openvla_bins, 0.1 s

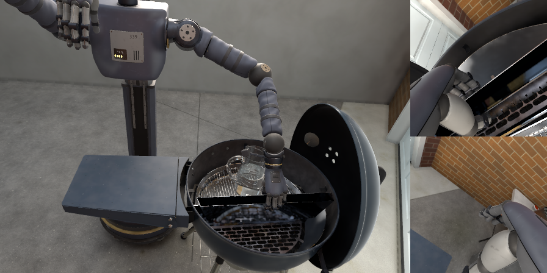R -286 -250 682, -10 80 60, 4 60 -80, 96, tips 15 -12 123, 21 106 124, 4 106 125, -13 107 122, -28 104 102. L 223 240 1014, -7 77 64, -8 -64 76, 32, tips 15 -23 124, 20 -70 125, 4 -70 125, -13 -69 122, -29 -68 109. Camera 1554, 9 -80 -60

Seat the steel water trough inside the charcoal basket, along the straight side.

128 128 128 128 128 128 255 128 128 128 128 128 128 128 128 128 128 128 128 128 128 128 127 135 134 128 128 128 44 128 128 128 128 128 128 128 128 128 128 128 128 128 128 128
